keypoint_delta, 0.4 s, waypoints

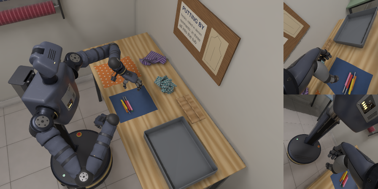R -229 1240 690, 7 99 11, -86 1 51, 19, tips 15 30 124, 21 64 125, 4 64 125, -12 64 122, -28 67 109. L -52 1139 929, 0 100 0, -99 0 16, 70, tips 15 -4 125, 21 -89 125, 4 -89 125, -12 -90 122, -28 -92 108. Base. Camera 1414, 1 79 61, 100 -1 0

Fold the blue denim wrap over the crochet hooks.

R499499501496501501504501497t500500500i500500500m500500500r500499500l500500500 L499500501505500500496500501t500500499i500500500m500500500r500500500l500500500 B500500590
